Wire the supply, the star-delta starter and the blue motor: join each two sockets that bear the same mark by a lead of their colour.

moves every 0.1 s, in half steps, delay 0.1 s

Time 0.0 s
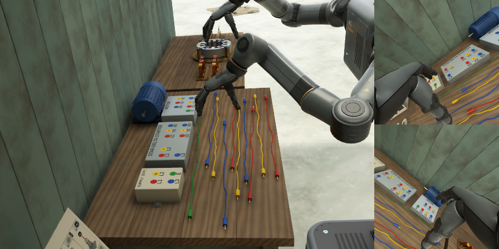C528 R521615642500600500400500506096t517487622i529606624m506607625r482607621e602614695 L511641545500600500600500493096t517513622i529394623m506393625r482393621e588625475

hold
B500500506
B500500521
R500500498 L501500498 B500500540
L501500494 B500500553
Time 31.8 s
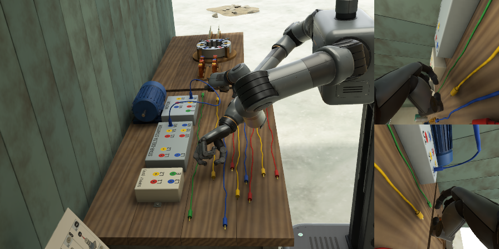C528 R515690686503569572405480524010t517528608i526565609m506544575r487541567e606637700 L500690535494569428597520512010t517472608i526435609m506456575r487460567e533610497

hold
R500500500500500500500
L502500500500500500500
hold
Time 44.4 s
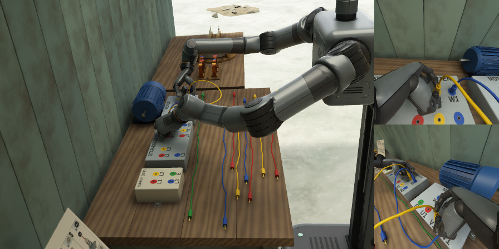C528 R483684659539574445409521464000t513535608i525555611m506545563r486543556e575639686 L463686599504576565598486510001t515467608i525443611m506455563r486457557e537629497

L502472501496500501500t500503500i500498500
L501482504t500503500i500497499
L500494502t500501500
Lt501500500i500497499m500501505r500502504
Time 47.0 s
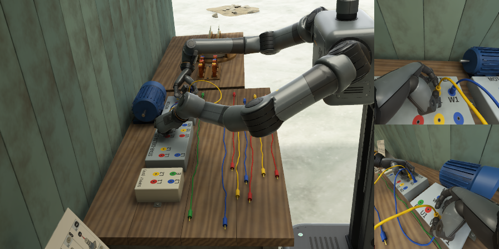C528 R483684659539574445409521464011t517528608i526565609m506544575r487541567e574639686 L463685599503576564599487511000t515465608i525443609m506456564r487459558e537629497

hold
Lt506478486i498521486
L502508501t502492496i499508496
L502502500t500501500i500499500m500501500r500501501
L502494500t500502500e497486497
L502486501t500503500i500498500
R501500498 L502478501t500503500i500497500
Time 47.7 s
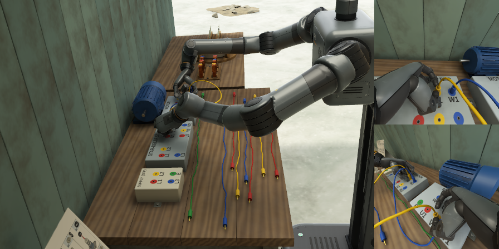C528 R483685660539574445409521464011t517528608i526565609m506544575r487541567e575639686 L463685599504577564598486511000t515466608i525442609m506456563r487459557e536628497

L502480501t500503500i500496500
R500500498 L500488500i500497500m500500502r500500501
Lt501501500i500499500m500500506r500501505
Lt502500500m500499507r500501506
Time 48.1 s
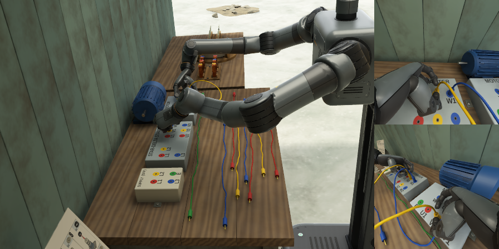C528 R483685659539574445409521464011t517528608i526565609m506544575r487541567e575639686 L463681599504577564599486510005t515469608i525439609m506456564r487459558e536626496

Lt502499500m500500506r500501506
L500498500t501502500i500497500m500500506r500500504
R500492502 L500494500t501504500i501495500r500500503
R499484502 L500486498m500500503
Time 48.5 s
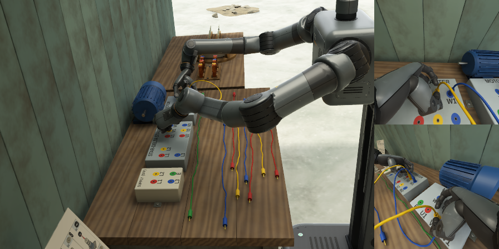C528 R483685659539574445409521464011t517528608i526565609m506544575r487541567e574639686 L463681599504577564599486510006t517469608i525438609m506456572r487460565e536626496

R496468507 L500472492t500503500
R493454512 L499458486
R493440514506500501500 L499448480494502501500
R494434520513504503500 L502444475486502503500
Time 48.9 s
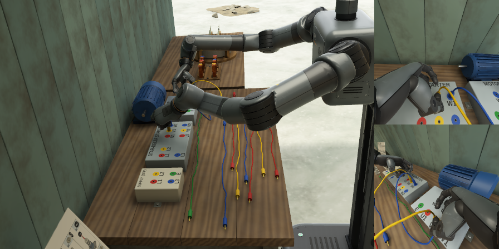C528 R482678661539574445409521464011t517528608i526565609m506544575r487541567e574637687 L463676597504577564599486511012t517474608i526434609m506456575r487460566e536622494

R499436521522506507500e519464528 L504444466479504507500e500444484
R505444519531508509500 L508450457469506509500
R511458520535510510500 L511464442465506508500
R514474524538512512500 L514478427463506509500
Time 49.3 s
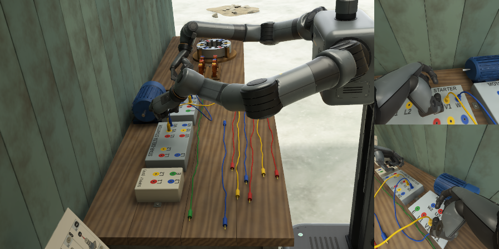C528 R481665666533584456407522472010t517528608i526565609m506544575r487541567e577629692 L464664589501586551599493509012t517474608i526434609m506456575r487460566e536611490

R517488529538512512500 L516488412461506509500
R520494532540512511500 L519496397461506509500e534462451
R526498539540510511500 L523500380461506509500e546464442
R526500543538510512500 L528498366461506509500e559468435
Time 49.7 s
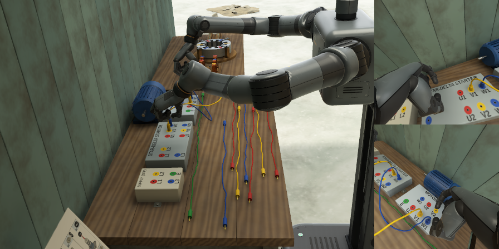C528 R485662673522596480403520487010t517528608i526565609m506544575r487541567e586624698 L467661569496597524600503506012t517474608i526434609m506456575r487460566e542602481

R527504545538512512500 L528504358461506509500e566474437
R527510547540512511500 L528510358463508509500e573474442
R528522549540510511500 L528520358463508509500e573482450
R526532549538510512500 L527528360463506509500
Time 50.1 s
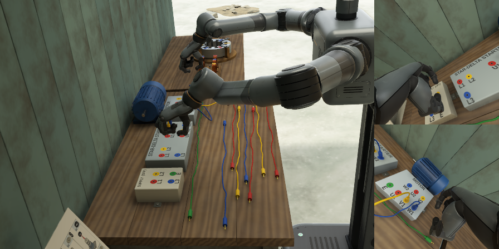C528 R490663684513599508401513500010t517528608i526565609m506544575r487541567e596620703 L473662537488599496599512499012t517474608i526434609m506456575r487460566e556596467

R523544548538512512500 L525540369461506509500
R521556544540512511500 L522550376461506509500
R515564540540512511500 L520556393463506509500
R512572534540512511500 L517562406461506509500
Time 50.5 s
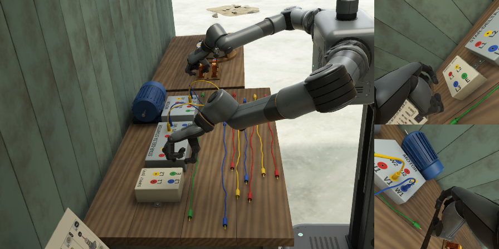C528 R496672695506593536401502511010t517528608i526565609m506544575r487541567e603620704 L478670507480593469598518489012t517474608i526434609m506456575r487460566e570595459

R508568527540510511500 L514560427461506511500
R506562519540510511500 L512556444461506511500
R505550511540510511500 L508546463463506509500e479528507
R503538505535510510500 L506536480467504508500e472524511
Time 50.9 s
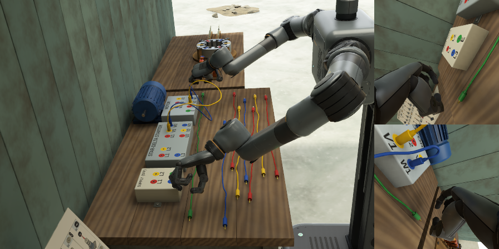C528 R498686702503579561402490519010t517528608i526565609m506544575r487541567e602631701 L480682489471578445596521479012t517474608i526434609m506456575r487460566e572600457

R500526502527508508500 L501522494477504507500
R500516500518504506500 L500514500485504506500
R501506498 L502506500492500502500
R502502500
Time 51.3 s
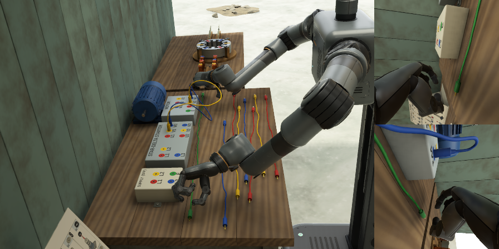C528 R498692703503565576404480521010t517528608i526565609m506544575r487541567e599640698 L480688486465565432594522472012t517474608i526434609m506456575r487460566e568605459

L500498502500500500500
hold
L498494500500498500500
L498472500500482500500
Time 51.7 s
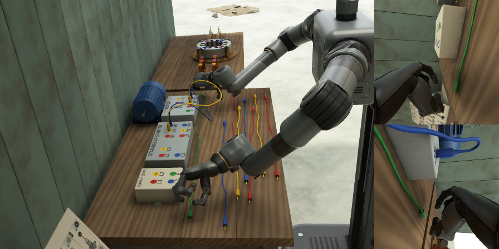C528 R498692703502565576404479521010t517528608i526565609m506544575r487541567e599640697 L481688486465564431594521472012t517474608i526434609m506456575r487460566e567605459

L496450501500462500500
L497462505500450500500
L497488507500444500500
L497514505500440498500
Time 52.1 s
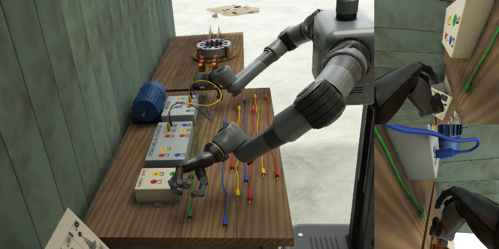C528 R498692703502565576404479521010t517528608i526565609m506544575r487541567e599640697 L481681486482564425597522495012t517474608i526434609m506456575r487460566e563606462

L497530503500442498500
L497534503500452500500e448540549
L499530502500464500500
R500498500 L500514500500480500500
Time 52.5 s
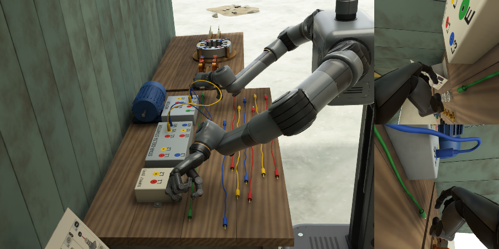C528 R498692703503565576404479521010t517528608i526565609m506544575r487541567e599640697 L481686487514565425591521535012t517474608i526434609m506456575r487460566e550615472

L502504500
hold
hold
L502474500500518500500
